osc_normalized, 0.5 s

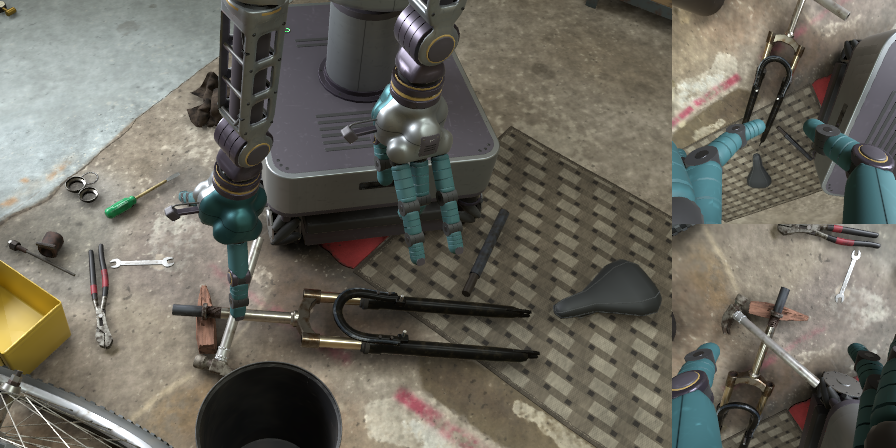R 459 -386 211, -5 -15 -99, -98 -17 8, 202, tips 0 -119 232, 37 162 209, 0 117 235, -37 164 206. L 502 -58 412, 0 0 -100, -98 -17 0, 60, tips 0 46 232, 37 -164 206, 0 -43 234, -37 -164 207. Camera 1372 -420 1402, -62 18 -76, 20 98 7

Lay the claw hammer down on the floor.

[-0.054, 0.074, -0.018, 0.022, -0.032, 0.393, -0.68, 0.000, 0.088, 0.006, 0.000, 0.000, 0.000, 0.000, -0.125, 0.000, 0.000, 0.000, 0.000, 0.000, 0.000, 0.000, 0.000, 0.000, 0.000, 0.40, 0.000, 0.000, 0.000, 0.000, 0.000, 0.000, 0.000, 0.000, 0.000, 0.000, 0.000, 0.000]
